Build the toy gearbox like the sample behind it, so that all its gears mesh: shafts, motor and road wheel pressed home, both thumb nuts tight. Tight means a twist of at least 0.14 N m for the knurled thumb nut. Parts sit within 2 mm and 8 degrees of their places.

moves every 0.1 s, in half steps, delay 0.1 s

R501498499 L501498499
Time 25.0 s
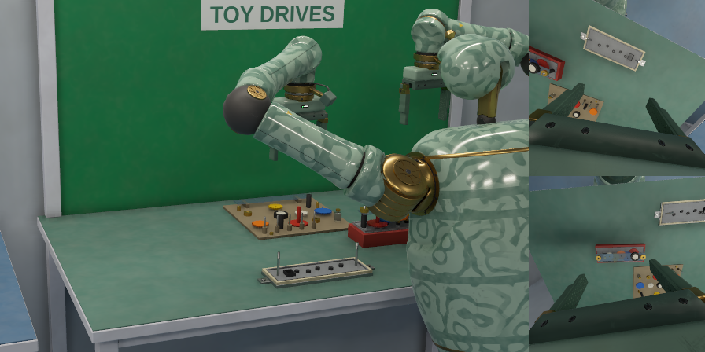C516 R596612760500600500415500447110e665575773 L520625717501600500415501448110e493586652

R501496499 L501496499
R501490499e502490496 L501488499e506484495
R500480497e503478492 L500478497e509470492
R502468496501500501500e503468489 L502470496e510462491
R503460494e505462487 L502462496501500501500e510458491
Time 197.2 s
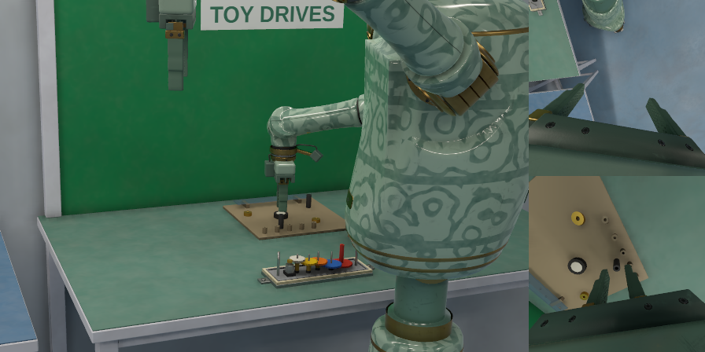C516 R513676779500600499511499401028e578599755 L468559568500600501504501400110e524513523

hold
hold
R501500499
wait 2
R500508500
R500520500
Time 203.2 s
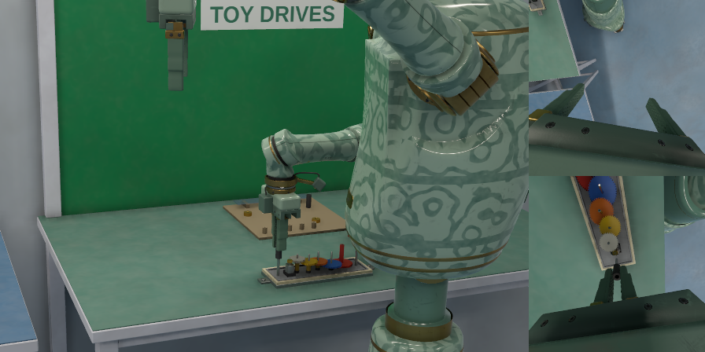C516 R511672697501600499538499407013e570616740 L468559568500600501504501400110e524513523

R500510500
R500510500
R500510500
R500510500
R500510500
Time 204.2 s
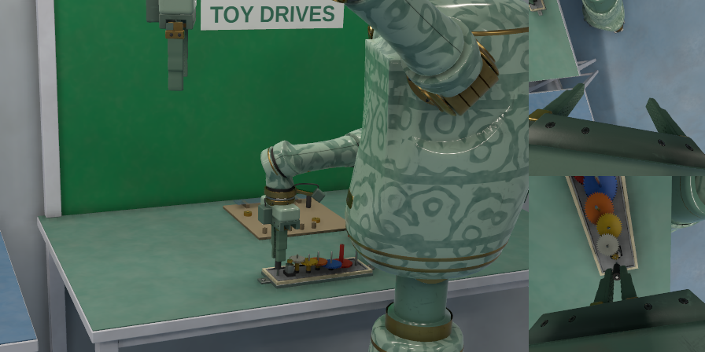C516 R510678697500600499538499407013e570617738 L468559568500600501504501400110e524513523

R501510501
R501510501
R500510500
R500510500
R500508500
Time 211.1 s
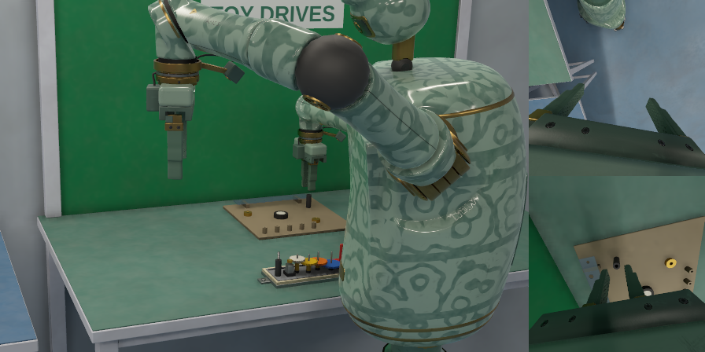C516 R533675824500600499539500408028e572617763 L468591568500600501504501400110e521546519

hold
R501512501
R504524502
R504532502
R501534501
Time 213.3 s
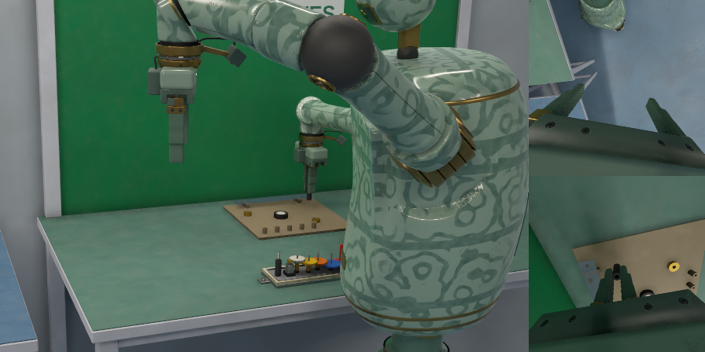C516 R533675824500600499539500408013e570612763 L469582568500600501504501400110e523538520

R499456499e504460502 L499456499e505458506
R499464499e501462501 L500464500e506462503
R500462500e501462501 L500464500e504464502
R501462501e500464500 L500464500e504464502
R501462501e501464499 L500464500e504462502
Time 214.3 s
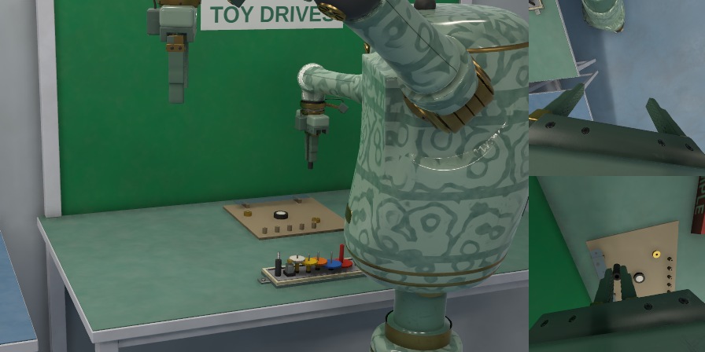C516 R533653824500600499539499408013e571591763 L468561568500600501504501400110e524516523

R500476500e496468498 L500478500e499470499
hold
hold
hold
hold
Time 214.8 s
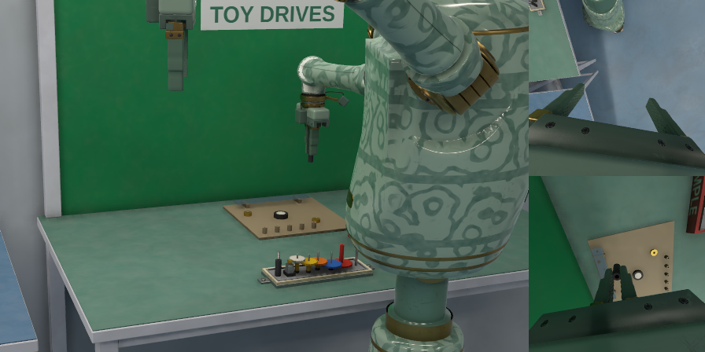C516 R533651824500600499539499408013e571587763 L468559568500600501504501400110e524513523

R503498500
R503498497
R503500486
R504504469
R510506442
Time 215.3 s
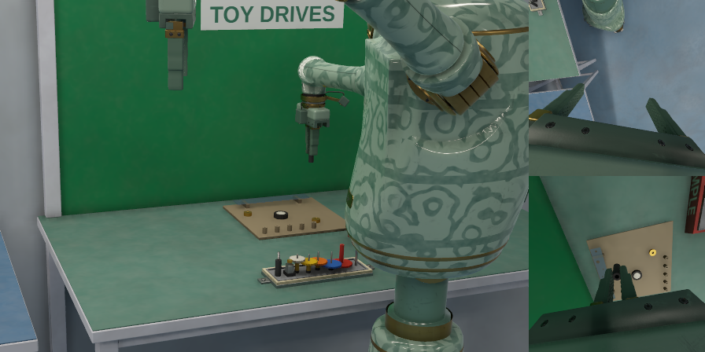C516 R534651821500600500539500408013e575589761 L468559568500600501504501400110e524513523

R515508419
R520510403
R520510395
R522512391
R520512389
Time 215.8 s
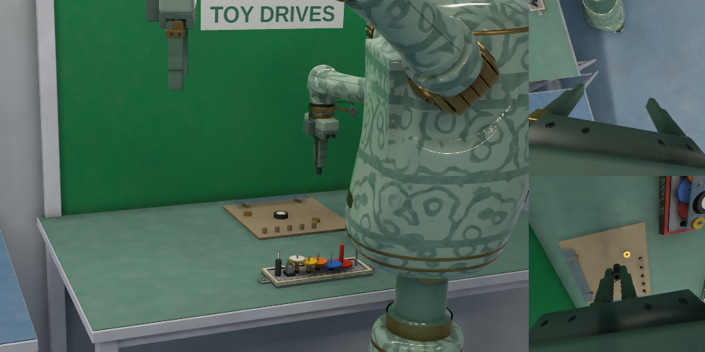C516 R539653796500600501539501408013e596597750 L468559568500600501504501400110e524513523

R519512390e559518449
R519514390e553518446
R520514392e550512446
R520514392e548508445
R519514390e545510442
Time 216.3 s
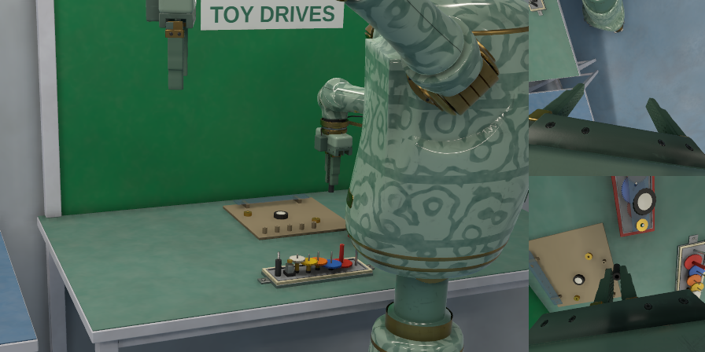C516 R545657767500600500539500408013e611600736 L468559568500600501504501400110e524513523

R519514390e539512439
R519516390
R519516390499500501500
R520516392e533506426
R520516395e527508421
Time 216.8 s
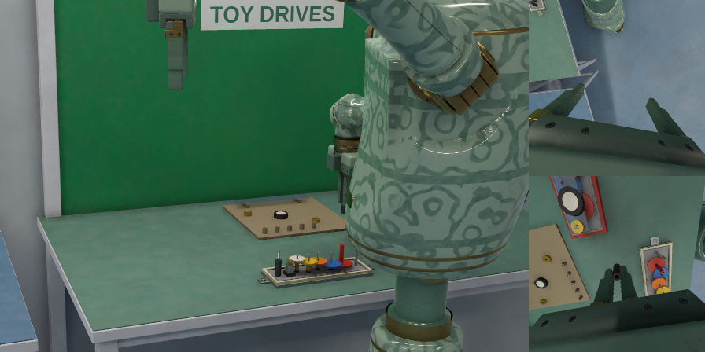C516 R551661738499600500539500408013e621603718 L468559568500600501504501400110e524513523

R519516396e523506419
R517518406e520502424
R512516430e514500441
R509514457
R505512479
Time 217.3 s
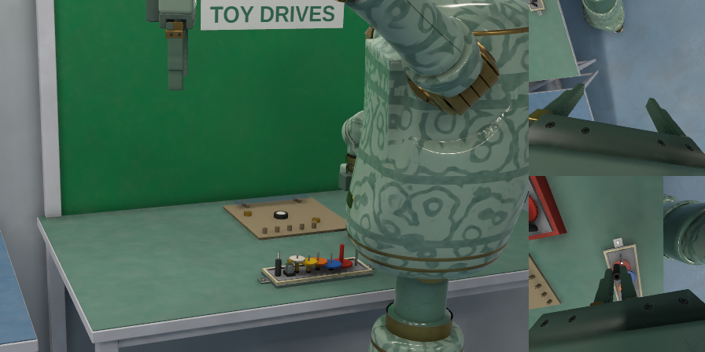C516 R555665716499600500539500408013e626603701 L468559568500600501504501400110e524513523

R502510493
hold
hold
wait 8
R501504501
R501508501
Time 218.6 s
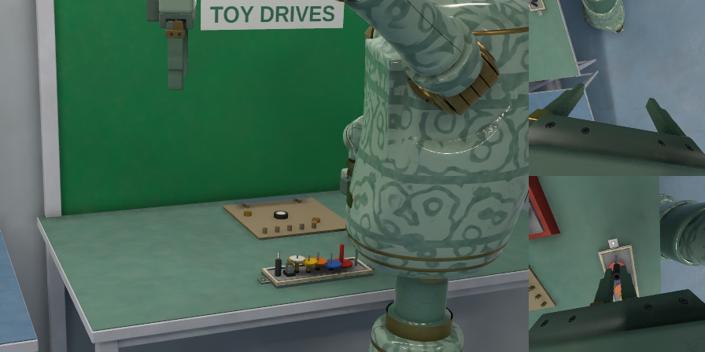C516 R555667716500600500539500408013e626603700 L468559568500600501504501400110e524513523

R501510501
R500512500
R500512500
R500510500
R500510500
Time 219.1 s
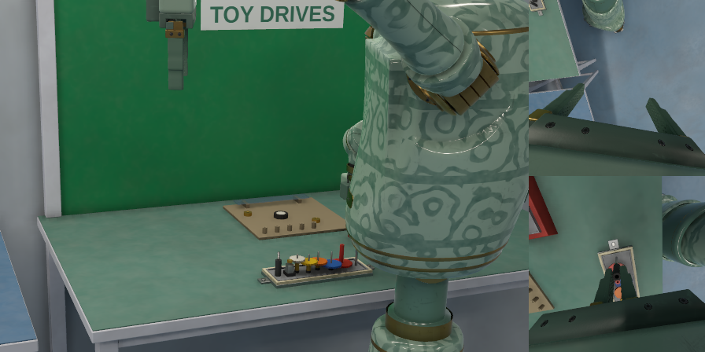C516 R555670716500600500539500408013e625604700 L468559568500600501504501400110e524513523

R500510500
R501510501
R501510501
R500510500
R500510500
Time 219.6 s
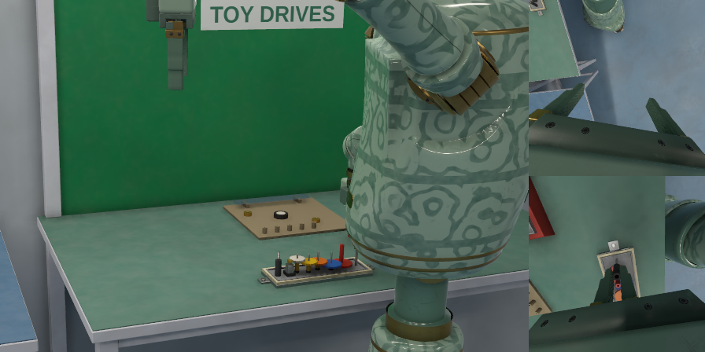C516 R555673716500600499539500408013e625604700 L468559568500600501504501400110e524513523

R500496500
hold
hold
hold
hold
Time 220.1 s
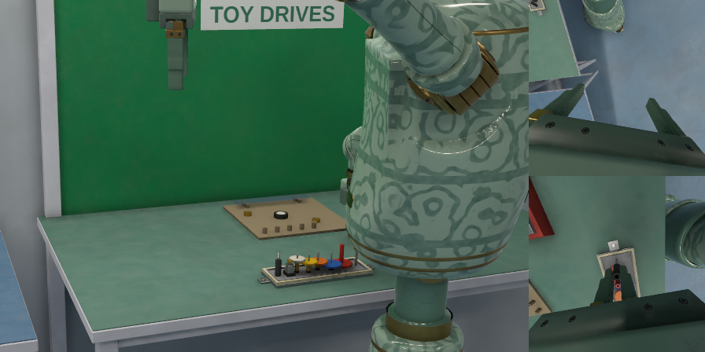C516 R555672716500600500539500408013e625604700 L468559568500600501504501400110e524513523

hold
R500500500
R500502500
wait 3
R501498499
hold
hold
R501500501
hold
R500500500
hold
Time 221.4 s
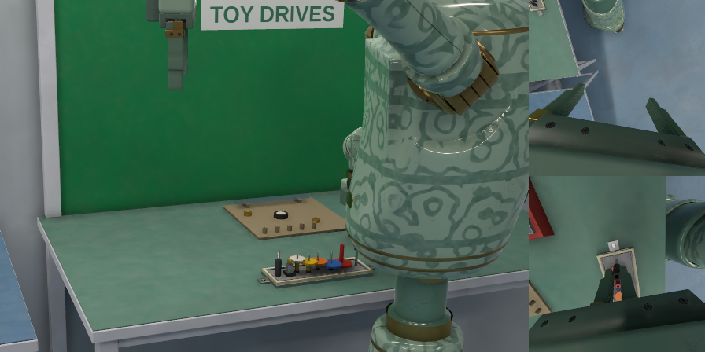C516 R555673716500600500539500408013e625604700 L468559568500600501504501400110e524513523

hold
R500502500
R500506500
R500510500
R500510500
R500510500
R500510500
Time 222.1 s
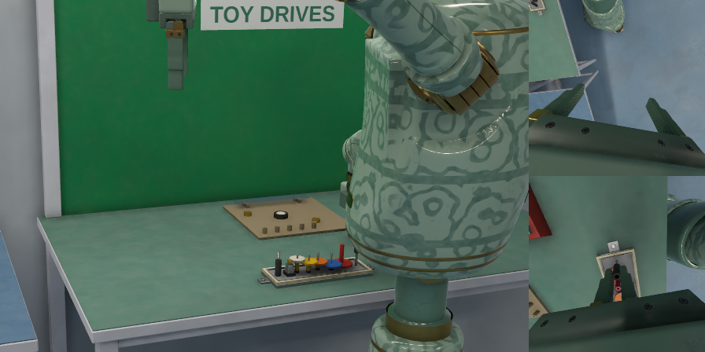C516 R555675716500600500539500408013e625605700 L468559568500600501504501400110e524513523

R500510500
R500510500
R500510500
R500510500
R500510500
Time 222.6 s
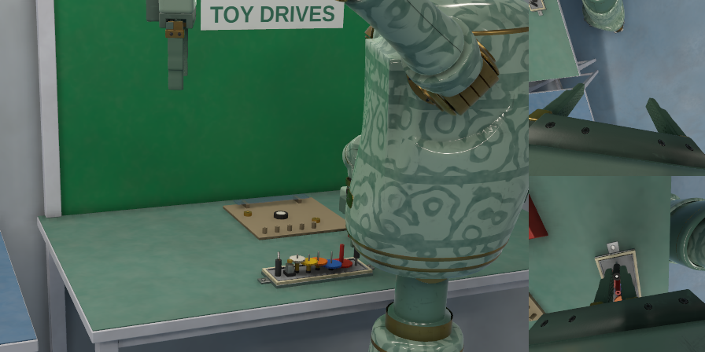C516 R555678716500600499539500408013e624606700 L468559568500600501504501400110e524513523

R500510500
R500510500
R500512500
R501512501
R500510500
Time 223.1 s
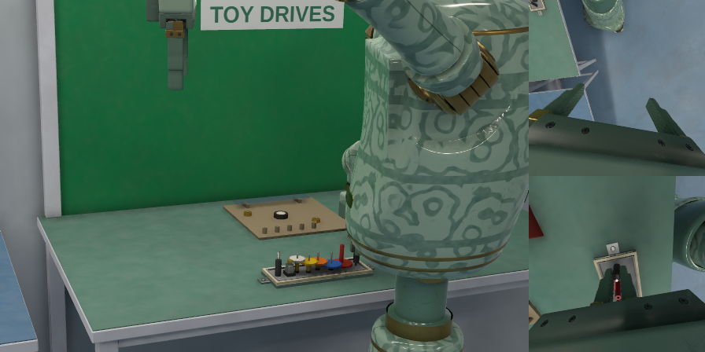C516 R555681716500600500539500408013e623606700 L468559568500600501504501400110e524513523

R500506500
hold
hold
R501500499500500500510
hold
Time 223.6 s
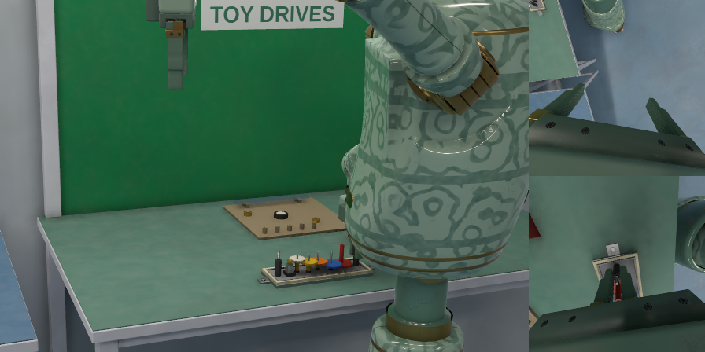C516 R555682716499600500539500408014e623606700 L468559568500600501504501400110e524513523

hold
hold
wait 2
R500490500
R500476500
R501456501
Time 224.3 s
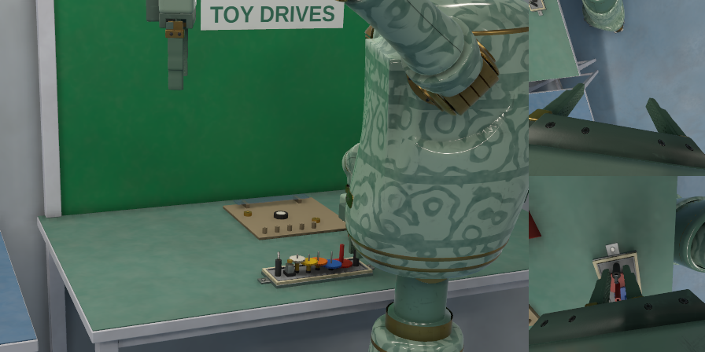C516 R555680716499600500539500408023e624606700 L468559568500600501504501400110e524513523

R498440504e508490503
R486432523e499498520
R475430544e485506549
R463436566e473512577
R457444580e462510595
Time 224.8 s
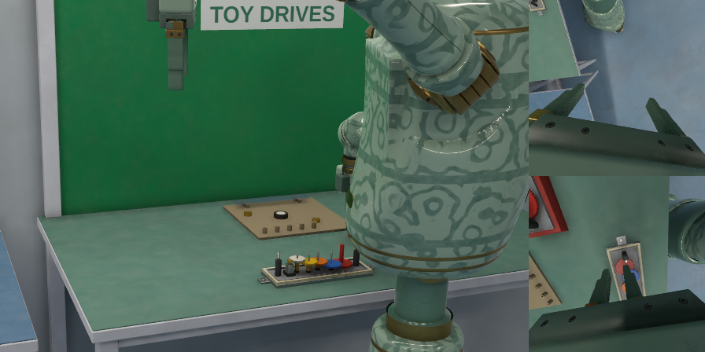C516 R551663724499600500539500408023e622606709 L468559568500600501504501400110e524513523

R452450587e456502603
R452454587500500500525e452490604
R451456588e451482597
R451458588e451478588
R452458590e448476580
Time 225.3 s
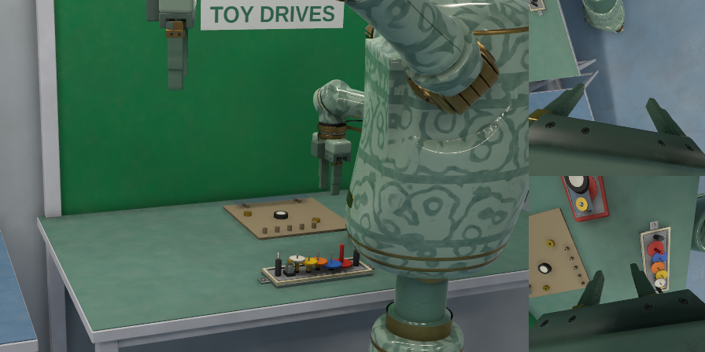C516 R537650748500600499539499408048e608603736 L468559568500600501504501400110e524513523

R451460588e447476570
R451460588e445472564
R452460590e445470559
R452462590e443472553
R452464590e440472547
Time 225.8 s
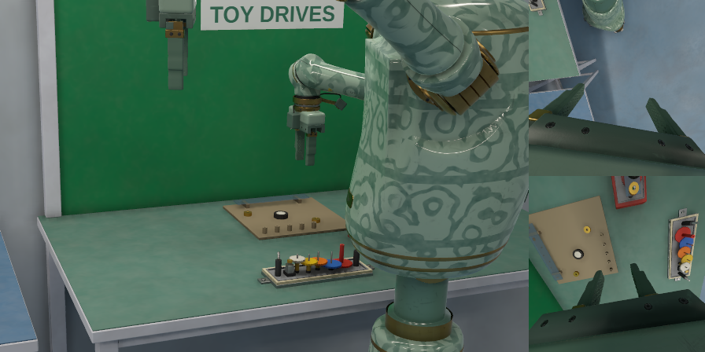C516 R523639772499600499539499408048e593595753 L468559568500600501504501400110e524513523

R452464590e436470543
R452464590e433466540
R452466590503500500500e429466535
R451468588
R449470590
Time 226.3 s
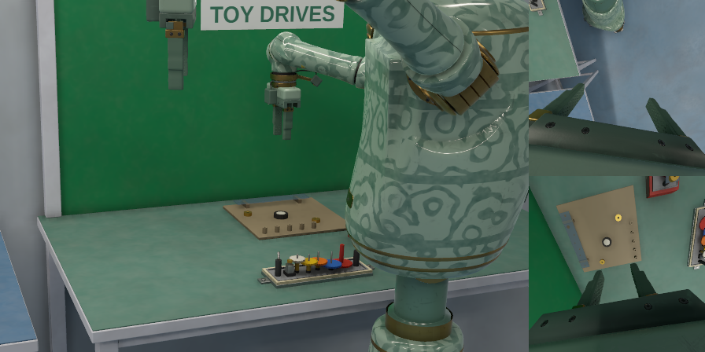C516 R510630796499600499539499408048e574585764 L468559568500600501504501400110e524513523

R452472587
R464478571503502500500
R475486553
R480492543
R480494540
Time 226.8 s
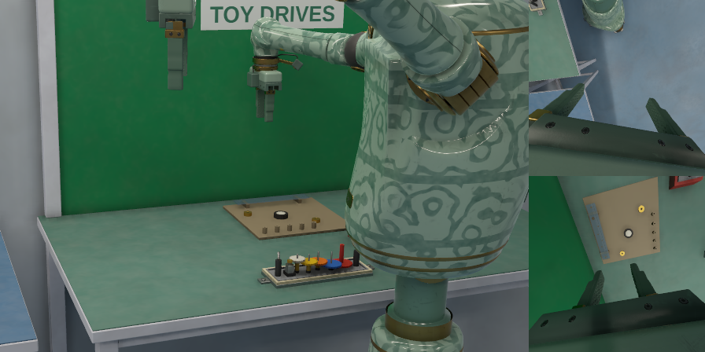C516 R500624813499600499538499407048e556571768 L468559568500600501504501400110e524513523

R480500540
R481508536
R485510522
R491510505
R497508500
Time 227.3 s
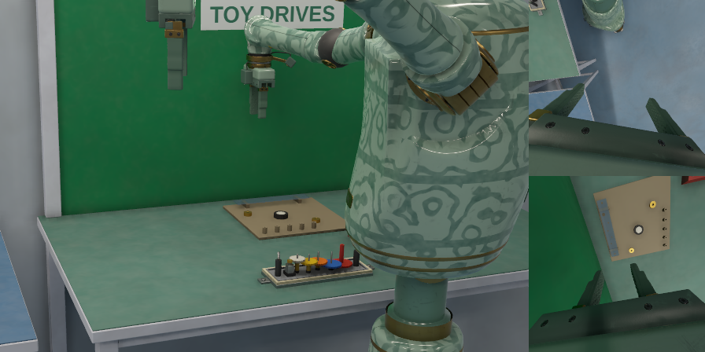C516 R496625820499600499538499408048e542571765 L468559568500600501504501400110e524513523

hold
hold
hold
B498499500
B491496500
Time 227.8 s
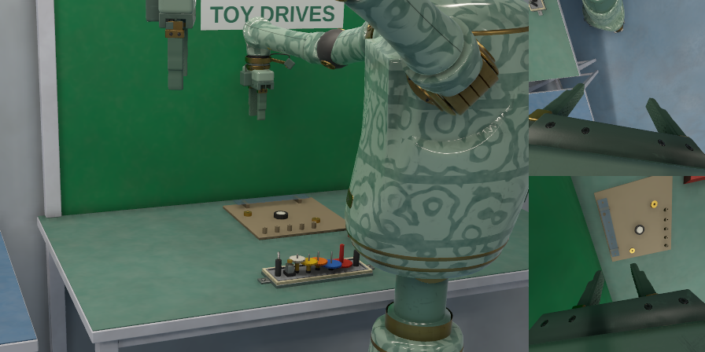C516 R496626821499600500538500408048e543571765 L468559568500600501504501400110e524513523

B480492500
B470489500
B467487500
B470488500
B480492501
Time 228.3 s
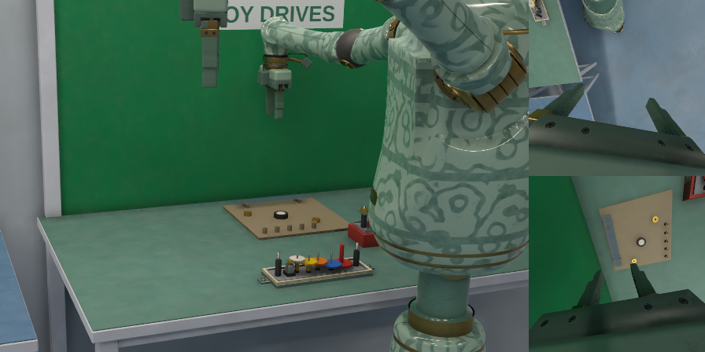C516 R511626827499600500538500408048e556571771 L484558575500600501504501400110e538513529

hold
hold
hold
hold
hold
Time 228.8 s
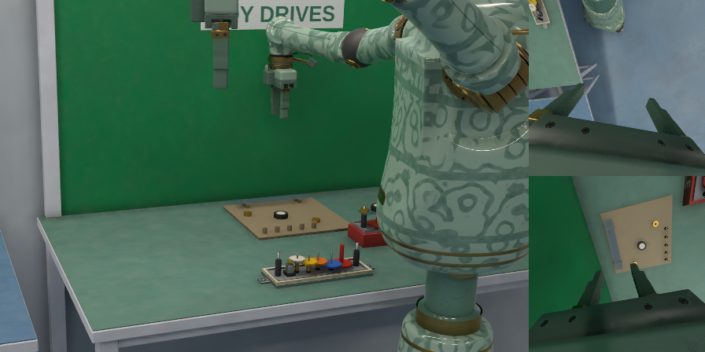C516 R511626827499600500539500408048e558571772 L484559575500600501504501400110e540513530

hold
hold
hold
hold
hold
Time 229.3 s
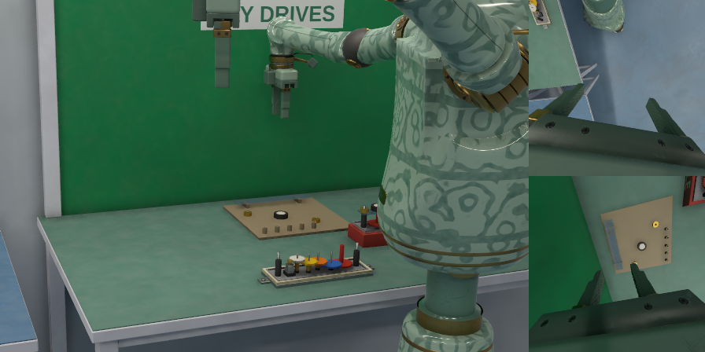C516 R511626827499600500539500408048e558571772 L484559575500600501504501400110e540513530

L503500500
R500508500e500510500 L500508500e499508499
R500520500e500522500 L499520499e497520500
R499532499e500536500 L499532499e496534498
R500540500e500544500 L500540500e496542496
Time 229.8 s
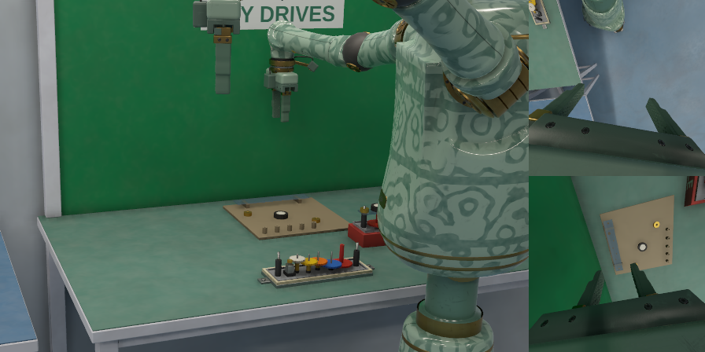C516 R511630827499600500538500408048e558576772 L484563575500600501504501400110e540517529

R500550500e500548500 L500550500e495546494
R500550500e500548500 L500552500e495546494
R501546499e501544501 L500546500e496544496
R501538499e503540503 L500536500e494540497
R501532501e503536503 L501534499e496536498
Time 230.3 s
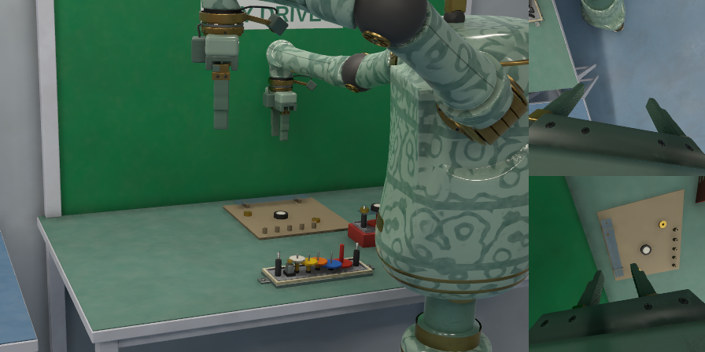C516 R511643827499600500538500408048e558588772 L484576575500600501504501400110e538529528

R500536500e500538503 L501538499e496538498
R500538500e501540501 L500538500e494540497
R500536500e503538503 L500536500e494538497
R501534499e504536504 L501534499e496536498
R501536499e503536503 L501536499e494538497
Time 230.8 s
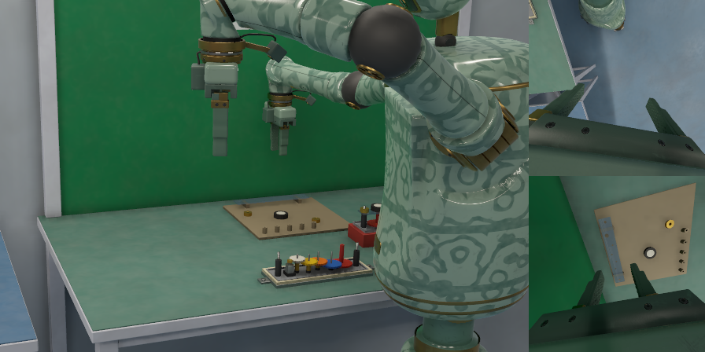C516 R511653827499600500538500408048e559598773 L484586575500600501504501400110e537539527

R500536500e501534504 L501536499e494538497
R500536500e501536504 L500536500e494538497
R501536499e503536503 L500536500e494538497
R500532500500500500500e503532503 L501532501e494534497
R500532500e503532503 L503534500e494536497
